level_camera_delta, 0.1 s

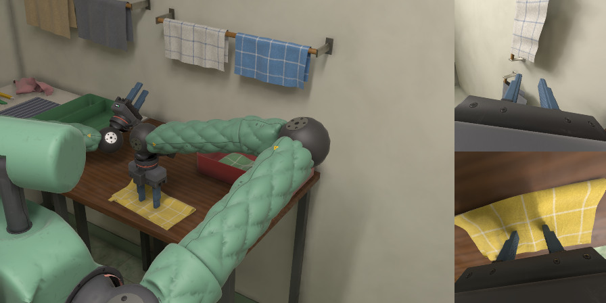R -220 886 1299, 0 100 -1, 81 0 -59, 49. L -280 675 1652, 44 -58 69, 31 82 48, 35. Camera 903, 1 48 88, 100 -2 0

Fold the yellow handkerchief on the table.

R502488499500500500498 L500500500
